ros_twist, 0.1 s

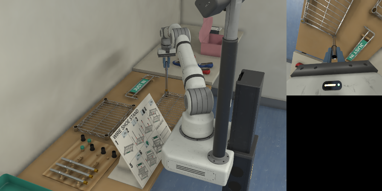R 453 -616 229, 0 -1 -100, 85 52 0, 16. Base. Camera -276 1255 1196, 37 -77 -51, -91 -42 -3

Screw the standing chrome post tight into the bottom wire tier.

twist: {linear: {x: -0.003, y: -0.004, z: 0.000}, angular: {x: 0.04, y: -0.04, z: -2.08}}
gripper: {position: 0.009}
cmd_vel: {linear: {x: 0.000, y: 0.000}, angular: {z: 0.00}}
